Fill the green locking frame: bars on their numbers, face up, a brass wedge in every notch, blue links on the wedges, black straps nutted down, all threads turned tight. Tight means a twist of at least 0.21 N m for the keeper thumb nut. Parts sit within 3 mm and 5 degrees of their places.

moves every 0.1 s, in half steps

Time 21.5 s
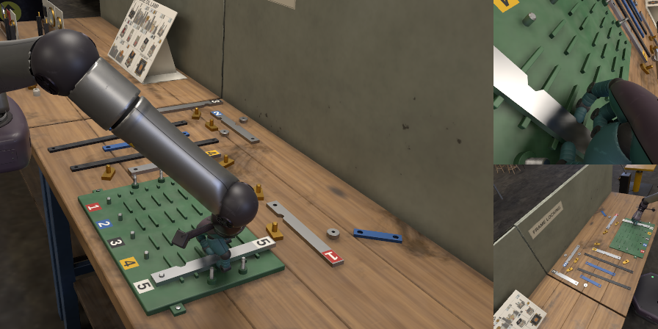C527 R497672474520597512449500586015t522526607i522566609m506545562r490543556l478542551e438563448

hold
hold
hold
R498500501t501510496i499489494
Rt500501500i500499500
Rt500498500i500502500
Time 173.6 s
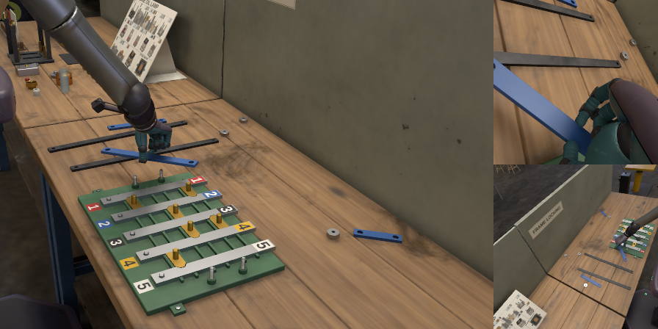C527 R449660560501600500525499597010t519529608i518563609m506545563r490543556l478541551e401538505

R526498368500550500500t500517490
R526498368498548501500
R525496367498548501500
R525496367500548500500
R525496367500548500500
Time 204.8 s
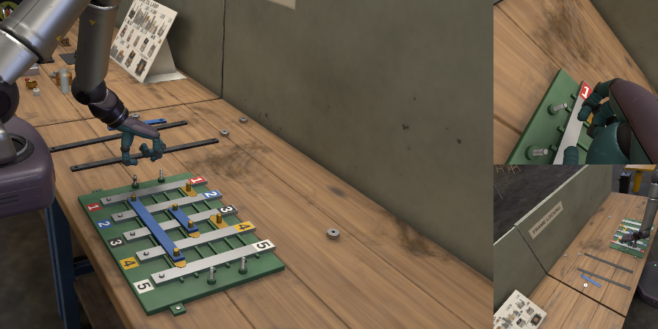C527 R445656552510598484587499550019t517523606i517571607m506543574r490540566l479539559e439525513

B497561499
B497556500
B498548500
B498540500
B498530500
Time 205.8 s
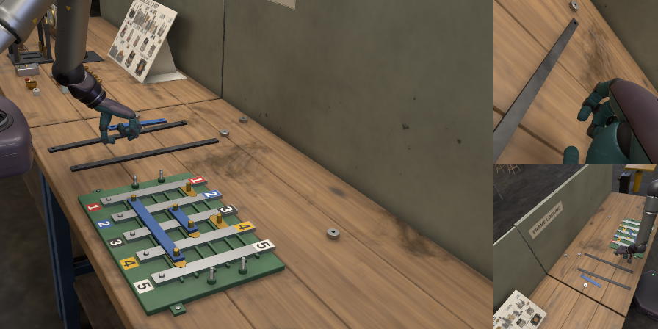C527 R428656577510598484587499550019t517523606i517571607m506543574r490540566l479539559e421525540

hold
hold
hold
hold
R499490506500496500500t500499500i500501500
R497482517501488502500
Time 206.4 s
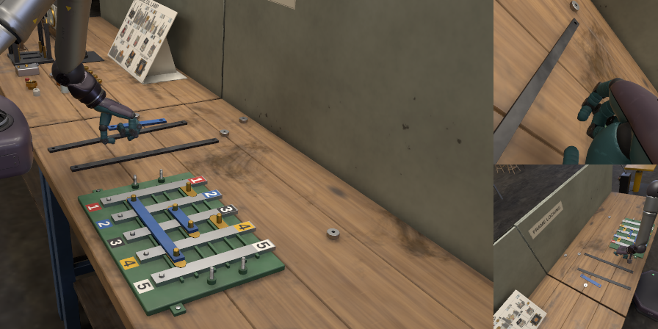C527 R428656578510598484586500550019t517523606i517571607m506543574r490540566l479539559e421525540

R496478538504476502500
R495484558504464502500
R494490585505448504500
R492494608506436506500
R491496625507424507500
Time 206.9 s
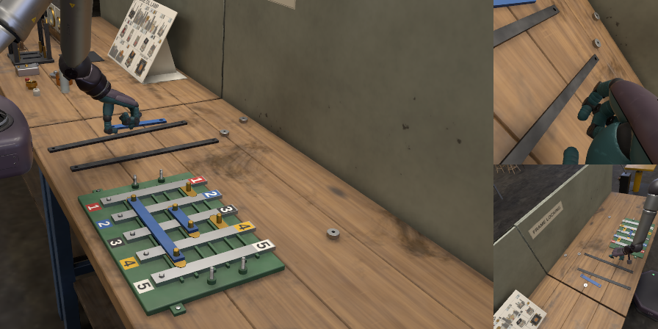C527 R427654592512599489569500572020t517522606i517572607m506543574r490540566l479539559e421524539

R491498635507418510500
R489498641507414510500
R492498644505414511500
R492502644503414512500
R493506646503414512500
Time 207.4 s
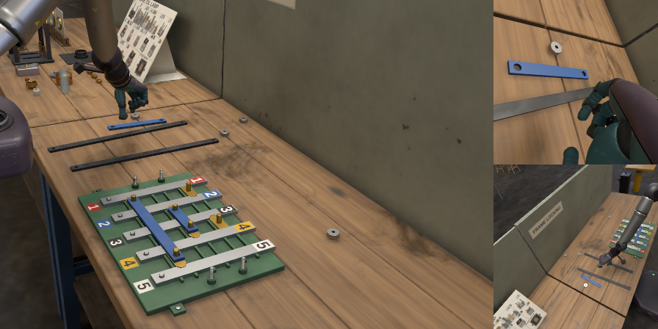C527 R425654622508600498517501599020t517522606i517572607m506543574r490540566l479539560e422529544

R491518642502416511500
R491530633502422511500e477600589
R493544610499434510500
R495548587500446507500
R495542558499462506500
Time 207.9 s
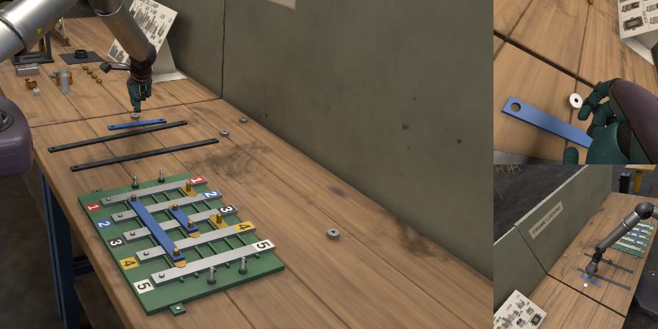C527 R424660648501600500465500594020t517522606i517572607m506543574r490540566l479539560e417548562

R495530537499476503500
R498516518501488502500
hold
hold
hold
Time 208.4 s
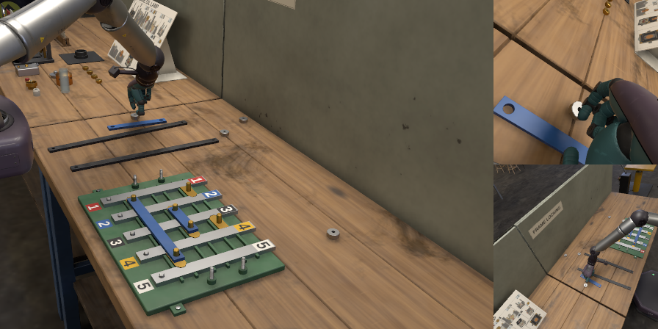C527 R424664654500600500455500589020t517522606i517572607m506543574r490540566l479539560e417557565

hold
hold
R499498496
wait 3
R500514500
R499530503
R498550501499500498500
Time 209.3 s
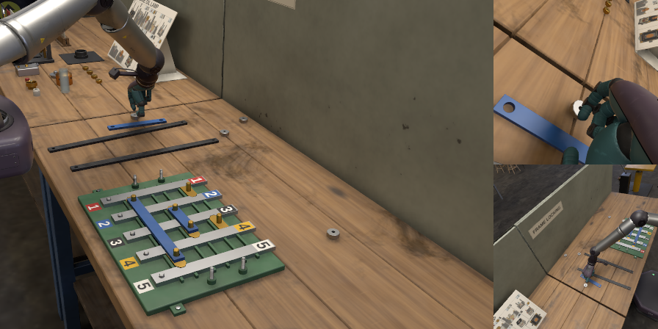C527 R424667654500600500455500589020t517522606i517572607m506543574r490540566l479539560e417559566

R500556500
R501546497
R501530497t500503500i500496500
R499514496t500504499i500496499m500500499r500500499
R501510494t501509497i501492497m500500497r500500497l500500498
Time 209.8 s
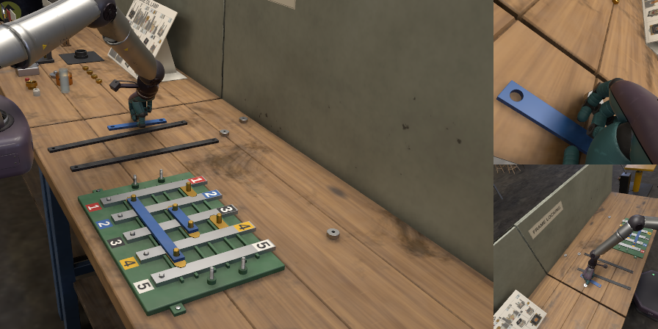C527 R424675654501600500455501589017t517524606i517569607m506543574r490540566l479539560e418566567

R499510496t501514495i502488495
R501510497t501511497i502491497m500500497r500500497l501500497
R499510496t501506499i501495499m500500497r500500497
Rt500501501i500499501m500500497r500500497l501501498
Rt500505498i500495499m500500497r500500497l500500498
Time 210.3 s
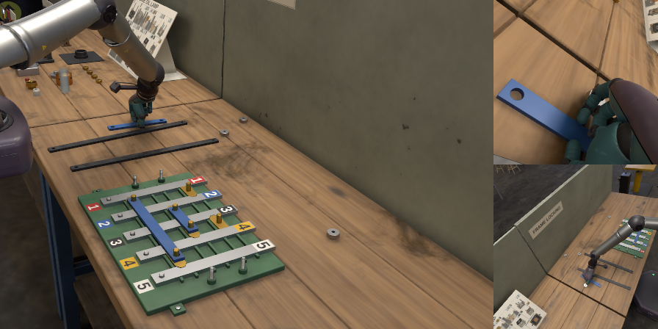C527 R424676654501600500455500589010t518530605i518565606m506544569r490540562l479540556e418567567

Rt500510496i501491496m500500497r500500497l500500498
Rt501511496i502490496m500500497r500501497l500500498
Rt501514495i502486495l500501498
Rm500501498
Rt501515494i502485494r500501499l500501499
R499508496t502516493i503485493l500501499
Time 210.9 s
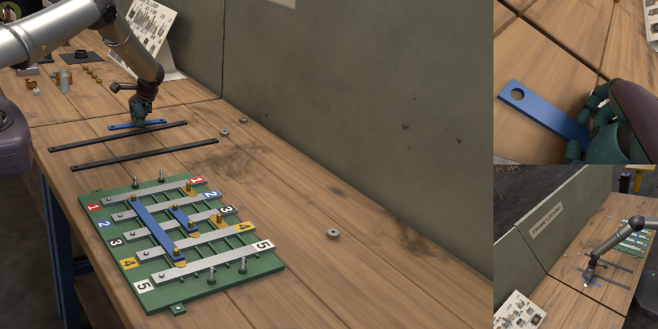C527 R424676654501600500455500589010t517530605i518565607m506544565r490541558l478541553e418567567

hold
Rt502517492i503484492m500500499r499501499l500501499
R499502496
R499492496
R501472494
R502448489500502500500
R511420476501508502500
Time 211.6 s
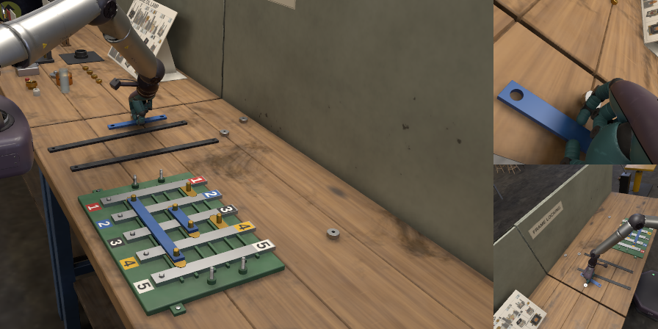C527 R424672653501600500455501589010t518530606i518565607m506544564r490542557l478542552e418564567

R519410456501514502500i503484491m500501499r500501499l500500499
R534424428500524500500e515400450
R546446405500532500500e526406438
R554470386500538500500
R559484378500540500500
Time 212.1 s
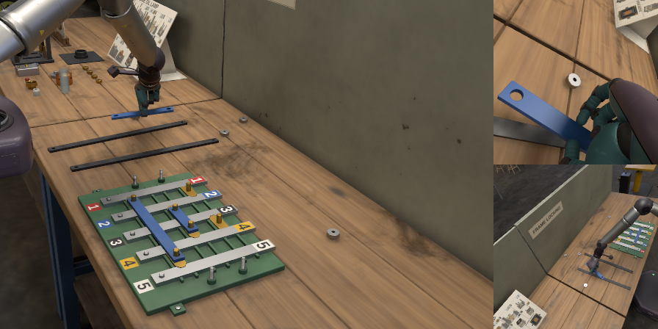C527 R432660637500600500474500597010t518530606i518565607m506545563r490543556l478542551e423545555

R561494374500540500500
R559496375500540500500
R559498375500540500500
R559498375498542501500
R559498375498542501500
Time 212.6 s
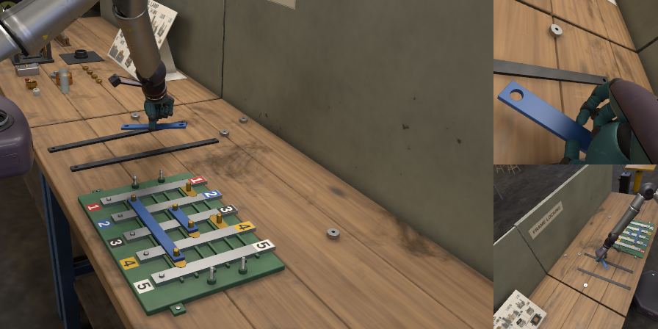C527 R445660611500600500503500600010t518530606i518565607m506545563r490543556l478542551e439538532

R559496375500542500500
R559498375500540500500e568522352
R561496374500540500500e554524352
R559498375500540500500
R559498375500540500500
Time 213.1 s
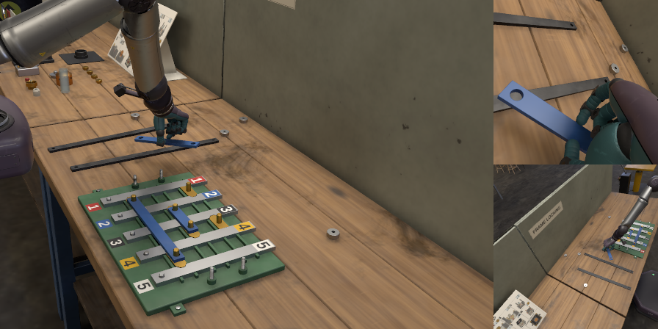C527 R457660585500600500533500595010t518530606i518565607m506545563r490543556l478542551e453542501

R560498377500542500500
R560498377500542500500e499510386
R560498377500542500500e491508388
R560498377500542500500e485506393
R560498377500542500500e477502400
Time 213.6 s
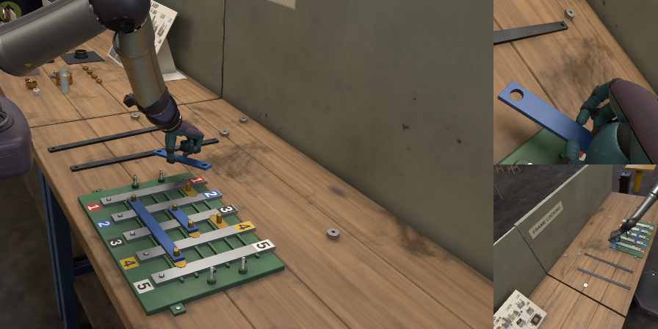C527 R470660559500600500559499580010t518530606i518565607m506545563r490543556l478542551e453544476

R559498378498540501500e473500408
R559498378498540501500t500518491e470498414
R559498378500540500500e467496424
R554502386500538500500e469500432
R547508397499536498500e474506443
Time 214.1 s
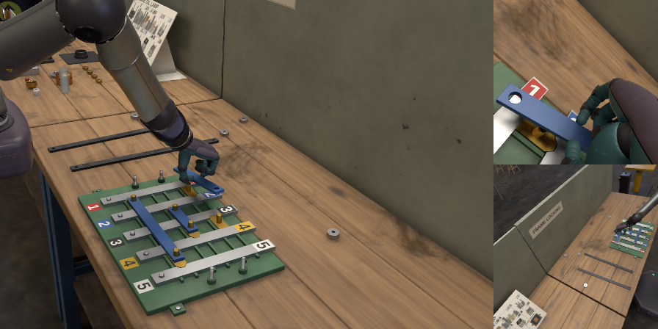C527 R482660534500600500580500560010t517530607i518565607m506545563r490543556l478542551e446544458

R537514421499528498500
R524516446499518498500
R513512472500510500500
R506504487
hold
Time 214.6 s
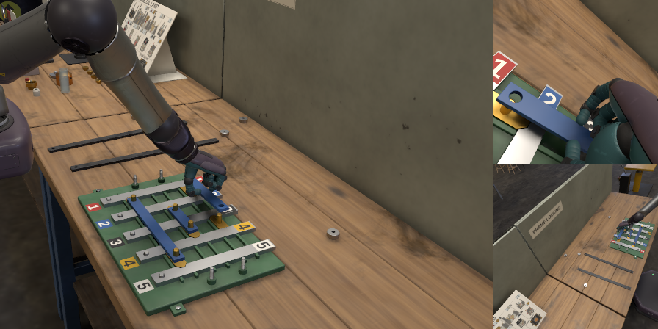C527 R486663525500600500586500551010t517530607i518565607m506545563r490543556l478542551e444547451

hold
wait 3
R497496502
R496498505
hold
R497498502
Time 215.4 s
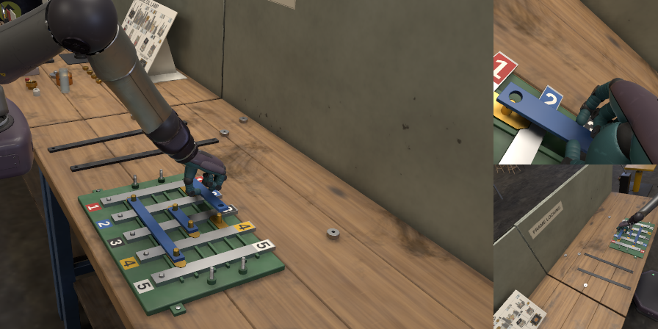C527 R486663526500600500586500551010t517530607i518565607m506545563r490543556l478542551e444547451

hold
hold
R497492499498500501500
R497488499498500504500
R493488497497500502500
R489494495496500501500
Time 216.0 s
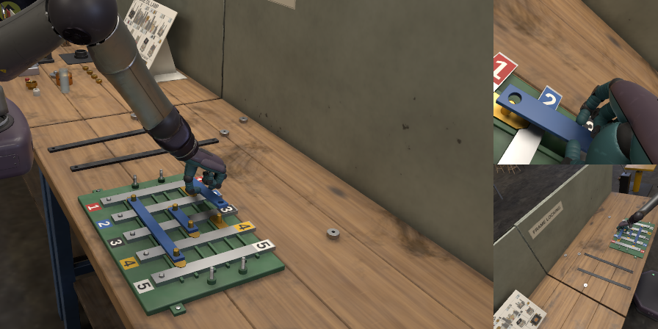C527 R486661526499600499586502551010t517530607i518565607m506545563r490543556l478542551e444544453

R489506495
R493512497
R497512499
R499506498499498498500
R499500498
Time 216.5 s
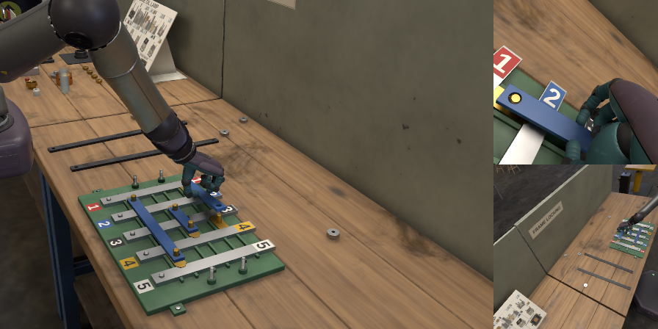C527 R485664525499600497586502552010t517530607i518565607m506545563r490543556l478542551e445546453

hold
R498498501500500500500
hold
hold
hold
R499498498504500502500
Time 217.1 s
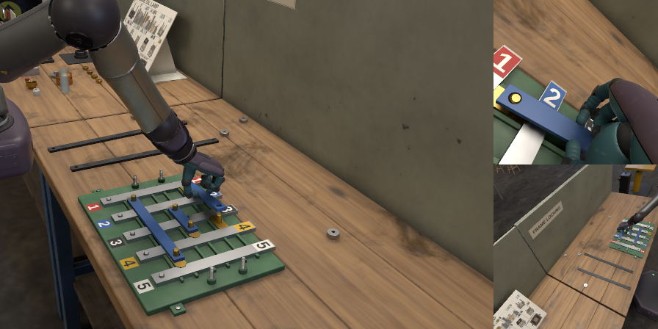C527 R485664525499600497586502552010t517530607i518565607m506545563r490543556l478542551e445546453

R499500498507500503500
R498504497508500504500
R497504499509500506500
R499506498510500508500
R499506498512500507500
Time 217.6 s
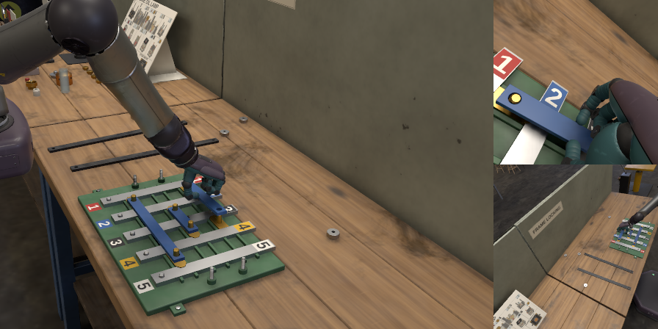C527 R485665525495600503585503552010t517530607i518565607m506545563r490543556l478542551e444547451

R501506497512502507500
R499504498511502505500
R499502498508500504500
R497500499
hold
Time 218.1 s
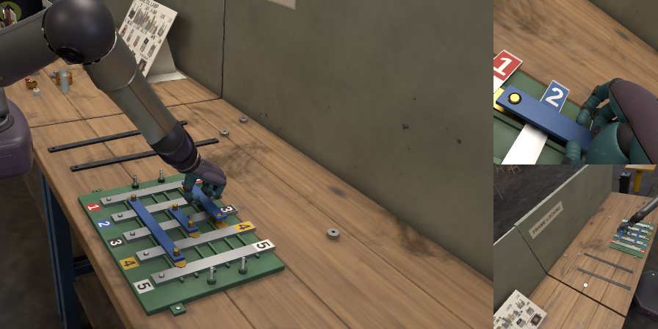C527 R485666525492599509586502552010t517530607i518565607m506545563r490543556l478542551e444550448

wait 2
R498504501
R498510501
R498518501501502497500
R498518501t500513493i502487493
R497514499t500505498i501495498
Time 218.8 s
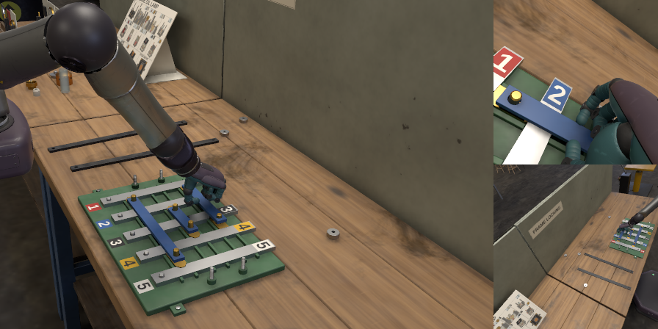C527 R485669525492599509586502551010t517530607i518565607m506545563r490543556l478542551e444554447

Rt500499500i500501500
Rt500497500i500503500
Rt499494500i499505500
Rt499493501i499506500m500499505r500498504l501498503
R498498501t500495500i500503500m500498507r500499503l500499503
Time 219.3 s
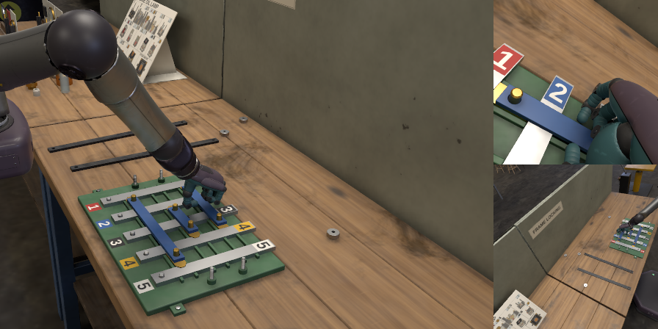C527 R485670525493599509586501551017t516525607i517570608m506545563r490543556l478542551e445555446

Ri500501500m500498507r500498507l501498506
Rm500499507r500500504l500499503
Rl501498504
Rr500500502l501499503
Rr500500502
